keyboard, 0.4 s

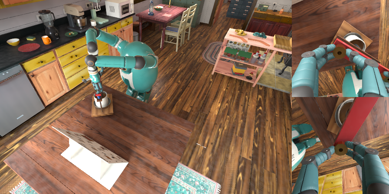R -354 730 1044, 0 100 -1, -75 -1 -66, 22, tips 0 -20 145, 12 18 145, -12 19 146. L -318 731 861, -1 100 0, -65 -1 76, 22, tips 0 20 145, 12 -19 145, -12 -20 145. Base. Camera 1898, 2 67 74, 100 -3 0

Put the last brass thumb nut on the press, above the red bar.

R> s1 e49 l1 x15 L> d1 e47 x14
